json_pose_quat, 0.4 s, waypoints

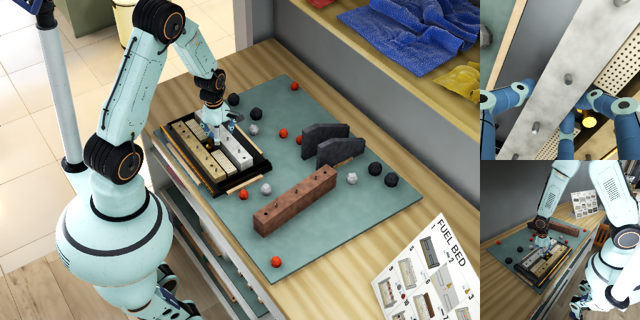R 377 144 62, 6 1 -100, -100 0 -6, 38, tips 0 -38 147, 13 18 142, -13 18 142. Base. Camera -273 -1142 1436, 34 61 -72, 85 -53 -5
{"arm": {"position": [0.377, 0.144, 0.062], "rotation": [0.023, -0.707, 0.706, -0.018], "gripper": 0.038, "thumb": [0.000, -0.038, 0.147], "index": [0.013, 0.018, 0.142], "middle": [-0.013, 0.018, 0.142]}, "base": [0.000, 0.000, 0.000]}

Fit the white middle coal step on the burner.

{"arm": {"position": [0.377, 0.143, 0.065], "rotation": [0.022, -0.708, 0.706, -0.018], "gripper": 0.077, "thumb": [0.000, -0.048, 0.147], "index": [0.041, 0.029, 0.146], "middle": [-0.040, 0.029, 0.146]}}
